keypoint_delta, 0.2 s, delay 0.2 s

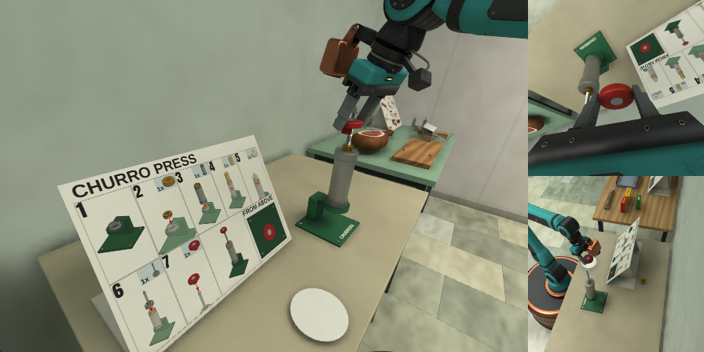R 187 101 516, -21 93 31, -84 -1 -54, 56. Base. Camera 435, 2 41 91, 100 -5 0

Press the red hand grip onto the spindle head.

R521420559513500492518501526
